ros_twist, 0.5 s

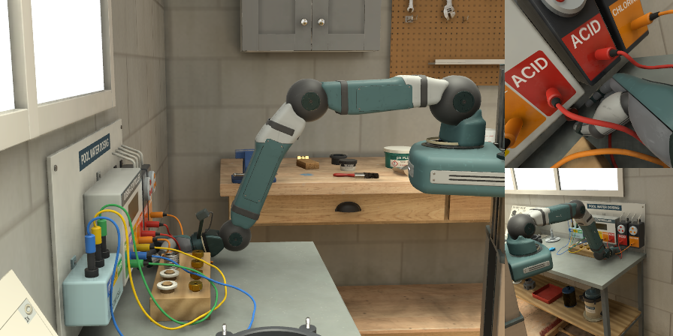R 752 257 17, 54 80 -28, 82 -57 -6, 22, tips 15 21 124, 15 73 125, 6 43 74. Base. Camera 167 1483 463, 24 -96 -17, -97 -24 0

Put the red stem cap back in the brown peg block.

twist: {linear: {x: 0.025, y: 0.027, z: -0.001}, angular: {x: 0.06, y: -0.03, z: 0.02}}
gripper: {position: 0.019}
thumb: {thumb_x: 0.000, thumb_y: 0.000, thumb_z: 0.000}
index: {index_x: 0.000, index_y: -0.002, index_z: 0.000}
middle: {middle_x: -0.002, middle_y: 0.000, middle_z: 0.000}
cmd_vel: {linear: {x: 0.000, y: 0.000}, angular: {z: 0.000}}
